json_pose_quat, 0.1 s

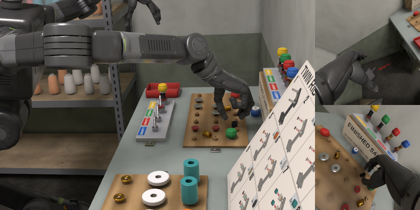R 646 -346 51, 3 0 -100, 100 0 3, 26, tips 15 26 124, 24 67 125, 6 68 126, -10 40 66, -22 39 59. L 468 252 196, 0 0 -100, -100 0 0, 96, tips 15 12 123, 21 -106 124, 4 -106 125, -13 -107 122, -28 -104 102. Base. Camera 363 -1309 508, 8 92 -39, 99 -12 -7
{"right": {"position": [0.646, -0.346, 0.051], "rotation": [0.013, 0.707, 0.707, 0.010], "gripper": 0.026, "thumb": [0.015, 0.026, 0.124], "index": [0.024, 0.067, 0.125], "middle": [0.006, 0.068, 0.126], "ring": [-0.010, 0.040, 0.066], "little": [-0.022, 0.039, 0.059]}, "left": {"position": [0.468, 0.252, 0.196], "rotation": [0.001, 0.707, -0.707, -0.001], "gripper": 0.096, "thumb": [0.015, 0.012, 0.123], "index": [0.021, -0.106, 0.124], "middle": [0.004, -0.106, 0.125], "ring": [-0.013, -0.107, 0.122], "little": [-0.028, -0.104, 0.102]}, "base": [0.000, 0.000, 0.000]}

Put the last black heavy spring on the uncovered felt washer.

{"right": {"position": [0.649, -0.348, 0.050], "rotation": [0.015, 0.707, 0.707, 0.011], "thumb": [0.015, 0.027, 0.124], "little": [-0.021, 0.039, 0.059]}}
